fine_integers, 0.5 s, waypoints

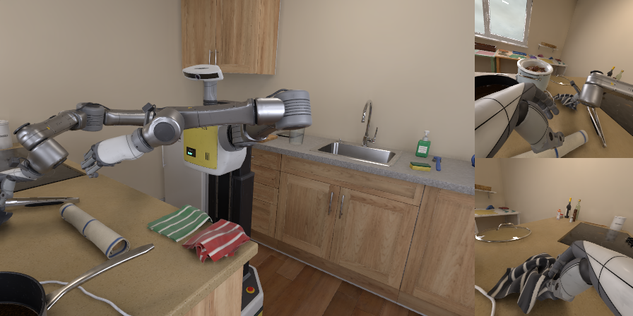R 847 -137 991, 47 0 -88, 23 -96 12, 0, tips 18 45 132, 24 60 135, 7 60 134, -11 56 132. L 652 156 1152, -13 -76 -64, -99 17 0, 34, tips 15 -26 134, 25 -76 135, 7 -76 135, -11 -76 131. Base. Camera 1016 894 1400, -77 -58 -28, -61 79 4
84671,-13666,99094,29624,3967,7454,0,1771,4453,13240,2403,6022,13455,676,6042,13394,-1145,5648,13154,65201,15586,115152,15332,-18162,7139,3409,1450,-2561,13371,2494,-7598,13530,672,-7582,13499,-1129,-7647,13136,0,0,0

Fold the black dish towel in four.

83717,-14006,105404,28948,5550,7560,0,1764,5206,12932,2334,5449,13225,661,5808,13302,-1146,5640,13155,65203,15586,115146,15339,-18168,7133,3420,1438,-2500,13386,2456,-7602,13550,671,-7598,13544,-1127,-7689,13101,24,1,0
